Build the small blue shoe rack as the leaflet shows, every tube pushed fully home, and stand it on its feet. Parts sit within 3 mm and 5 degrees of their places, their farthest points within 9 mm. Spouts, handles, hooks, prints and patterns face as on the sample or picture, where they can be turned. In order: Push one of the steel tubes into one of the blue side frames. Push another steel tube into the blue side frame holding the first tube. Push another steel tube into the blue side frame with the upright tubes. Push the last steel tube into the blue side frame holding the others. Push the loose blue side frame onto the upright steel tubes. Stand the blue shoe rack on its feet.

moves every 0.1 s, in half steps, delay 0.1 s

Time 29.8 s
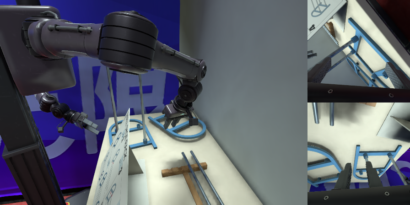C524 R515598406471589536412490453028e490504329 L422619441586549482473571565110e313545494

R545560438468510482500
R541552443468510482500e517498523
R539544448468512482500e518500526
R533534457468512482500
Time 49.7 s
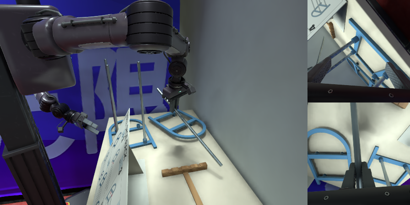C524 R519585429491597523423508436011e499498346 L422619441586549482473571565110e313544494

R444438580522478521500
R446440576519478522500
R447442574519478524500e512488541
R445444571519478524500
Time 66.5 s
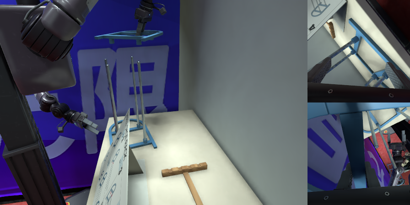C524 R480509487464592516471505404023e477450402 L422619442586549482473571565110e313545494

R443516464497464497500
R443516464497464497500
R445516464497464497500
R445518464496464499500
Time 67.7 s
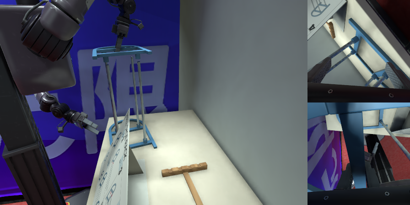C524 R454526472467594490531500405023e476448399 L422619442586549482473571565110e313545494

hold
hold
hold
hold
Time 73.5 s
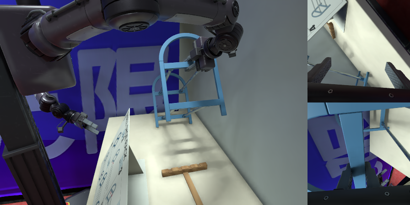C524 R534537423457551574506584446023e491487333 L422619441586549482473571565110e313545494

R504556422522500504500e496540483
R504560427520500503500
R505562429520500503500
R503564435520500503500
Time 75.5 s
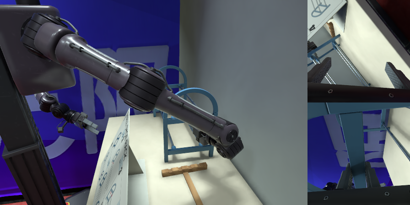C524 R535588413456499590500600501023e493531348 L422619441586549482473571565110e313545494

hold
hold
R497498503498500499500
R496498500498500499500
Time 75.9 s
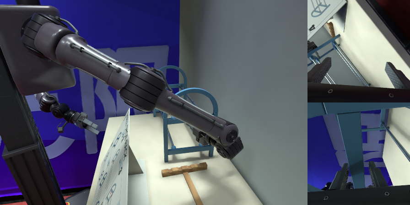C524 R535589413455499589500600501044e493531348 L422619441586549482473571565110e313545494

hold
R492496486
R487496472
R479498454
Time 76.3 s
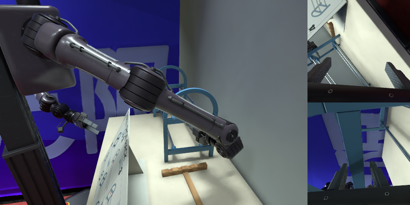C524 R534589412455500589500600500044e493530347 L422619441586549482473571565110e313545494

R474498445
R476498450
R482498463
R488498481
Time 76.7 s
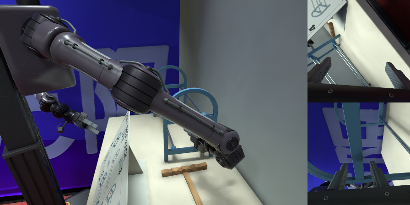C524 R530589401455500589500600500044e490528339 L422619441586549482473571565110e313545494

hold
R497498501
hold
hold
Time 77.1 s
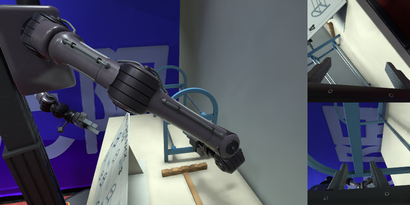C524 R529589398455500589500600500044e490527338 L422619441586549482473571565110e313545494

hold
hold
R494496504
hold
hold
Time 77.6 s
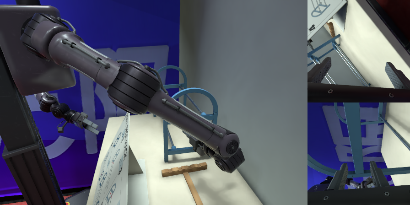C524 R529588399455500589500600500044e490527337 L422619441586549482473571565110e313545494

hold
hold
hold
hold
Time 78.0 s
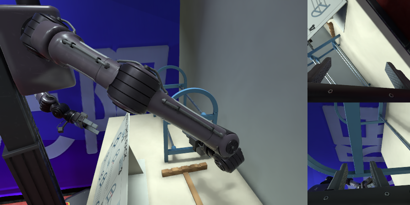C524 R529588399455500589500600500044e490527337 L422619441586549482473571565110e313545494

hold
hold
hold
hold
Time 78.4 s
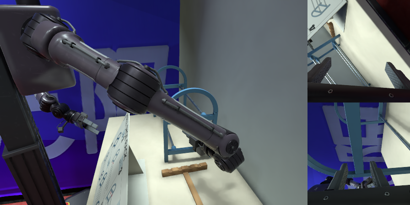C524 R529588399455500589500600500044e490527337 L422619441586549482473571565110e313545494

done
